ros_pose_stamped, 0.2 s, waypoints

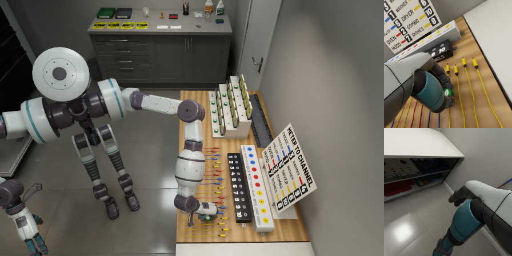R 579 -308 1097, 0 0 -100, 100 0 0, 119, tips 21 -14 152, 30 130 154, 6 130 155. L 770 439 877, 1 4 -100, -21 -98 -4, 18, tips 21 -38 153, 30 -76 155, 6 -77 155. Base. Camera 1201 93 2194, -60 32 -73, 46 89 1
right_pose: {position: {x: 0.5793, y: -0.3079, z: 1.0966}, orientation: {x: -0.708, y: -0.707, z: 0.000, w: 0.000}}
right_gripper: {position: 0.1190}
right_thumb: {thumb_x: 0.0213, thumb_y: -0.0136, thumb_z: 0.1519}
right_index: {index_x: 0.0299, index_y: 0.1296, index_z: 0.1536}
right_middle: {middle_x: 0.0058, middle_y: 0.1303, middle_z: 0.1545}
left_pose: {position: {x: 0.7702, y: 0.4389, z: 0.8766}, orientation: {x: -0.994, y: 0.104, z: -0.005, w: 0.020}}
left_gripper: {position: 0.0180}
left_thumb: {thumb_x: 0.0214, thumb_y: -0.0381, thumb_z: 0.1530}
left_index: {index_x: 0.0298, index_y: -0.0757, index_z: 0.1548}
left_middle: {middle_x: 0.0058, middle_y: -0.0773, middle_z: 0.1545}
base: {forward: 0.0000, left: 0.0000, turn_left: 0.000}

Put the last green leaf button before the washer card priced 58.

right_pose: {position: {x: 0.5785, y: -0.3078, z: 1.0971}, orientation: {x: -0.708, y: -0.707, z: 0.000, w: 0.000}}
right_thumb: {thumb_x: 0.0212, thumb_y: -0.0135, thumb_z: 0.1519}
left_pose: {position: {x: 0.7467, y: 0.4606, z: 0.8964}, orientation: {x: -0.989, y: 0.147, z: -0.006, w: 0.019}}
left_gripper: {position: 0.0030}
left_thumb: {thumb_x: 0.0223, thumb_y: -0.0511, thumb_z: 0.1488}
left_index: {index_x: 0.0299, index_y: -0.0667, index_z: 0.1517}
left_middle: {middle_x: 0.0063, middle_y: -0.0716, middle_z: 0.1524}
base: {forward: -0.0002, left: 0.0000, turn_left: 0.000}
